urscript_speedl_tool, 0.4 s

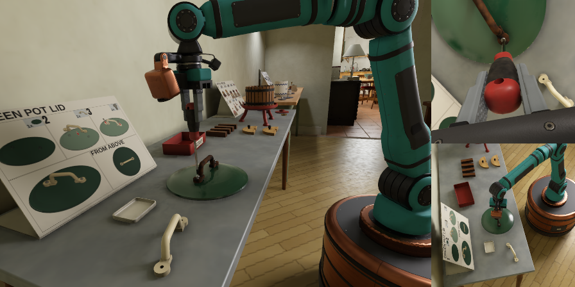R -66 105 615, 1 100 0, 77 -1 -63, 31. Camera 319, -1 28 96, 100 5 0

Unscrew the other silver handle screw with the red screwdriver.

speedl(in_tool([-0.001, 0.006, 0.000, 0.01, 0.00, 2.04]), a=5)
rq_move(205)
